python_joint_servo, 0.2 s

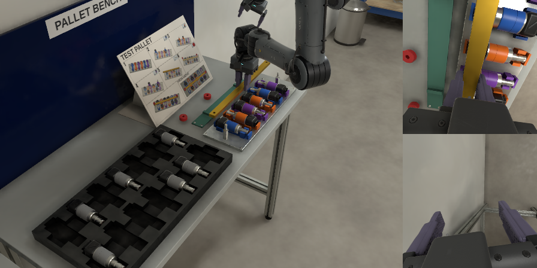R joints -33 -3 37 116 -14 -63 88, 229 -515 149, 25 -35 -90, -93 19 -33, 94. L joints -12 17 -54 108 4 -87 -60, 197 26 106, 0 -1 -100, -93 36 -1, 24. Torso joints 706. Base. Camera 87 1380 948, 15 -77 -63, -98 -20 0
right.servo_j([-0.568, -0.050, 0.647, 2.018, -0.248, -1.097, 1.542])
right.gripper.move(0.094)
left.servo_j([-0.213, 0.293, -0.938, 1.891, 0.076, -1.522, -1.044])
left.gripper.move(0.024)
torso.move(0.706)
base.move(0.000, 0.000, 0.000)

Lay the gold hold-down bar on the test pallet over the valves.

right.servo_j([-0.568, -0.049, 0.646, 2.018, -0.245, -1.096, 1.542])
left.servo_j([-0.228, 0.385, -1.029, 1.932, 0.096, -1.486, -0.974])
left.gripper.move(0.000)
